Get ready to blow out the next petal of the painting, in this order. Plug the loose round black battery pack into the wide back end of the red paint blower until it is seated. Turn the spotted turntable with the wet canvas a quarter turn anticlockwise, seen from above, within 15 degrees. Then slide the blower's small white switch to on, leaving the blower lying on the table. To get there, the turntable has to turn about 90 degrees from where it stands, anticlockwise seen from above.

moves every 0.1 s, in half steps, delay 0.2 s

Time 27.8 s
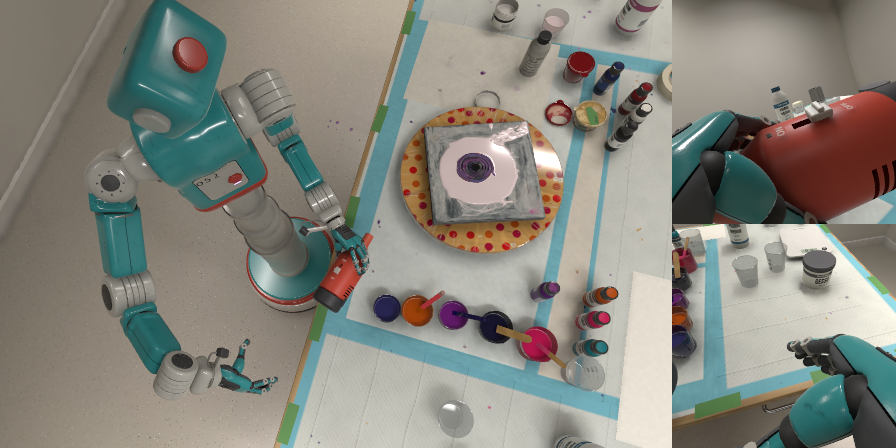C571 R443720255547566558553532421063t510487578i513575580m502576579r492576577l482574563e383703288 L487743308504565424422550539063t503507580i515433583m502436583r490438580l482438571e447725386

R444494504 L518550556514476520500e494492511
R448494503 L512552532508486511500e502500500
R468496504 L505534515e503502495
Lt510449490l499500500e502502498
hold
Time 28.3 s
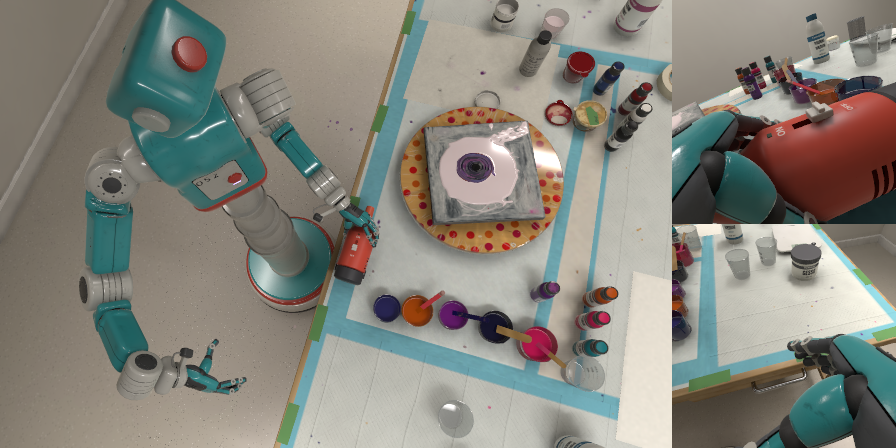C571 R429719255547566558553532421063t510487578i513575580m502576579r492576577l482574563e372703290 L492756323507576435408529525063t503507580i515433583m502436583r490438580l482437570e441722391

hold
Lr502506500
hold
L501498504
L503498504
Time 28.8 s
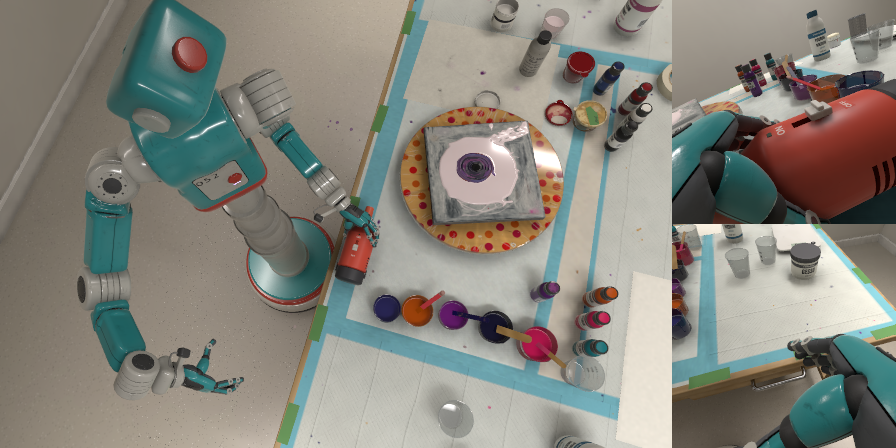C571 R428719255547566558553532422063t510487578i513575580m502576579r492576577l482574563e371703290 L492756324507576436408529525063t505507580i514433583m502436583r490438580l481437570e441722391

hold
hold
hold
L498508500494498501500t507449489i498525501
L498518498490496502500
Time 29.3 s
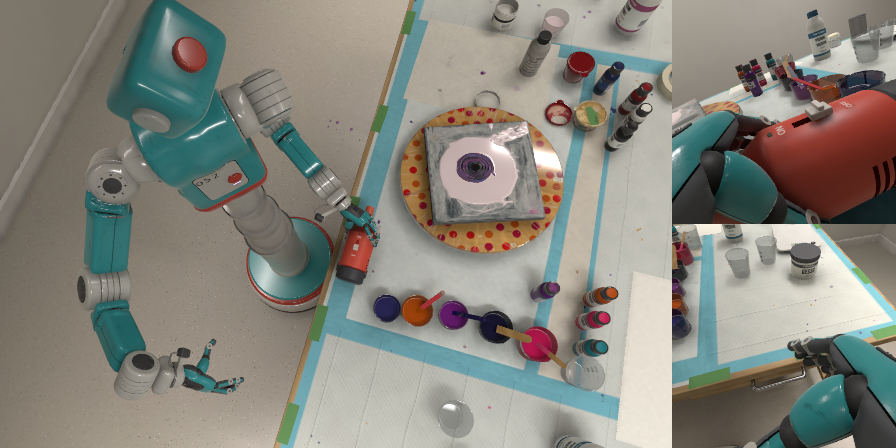C571 R428719255547566558553532422063t510487578i513575580m502576579r492576577l482574563e371703290 L492756324507576436408529525063t505507580i514433583m502436583r491438580l481437570e441722391

L498520498490496502500
L500518500492498501500
L500514502
L500510502
hold
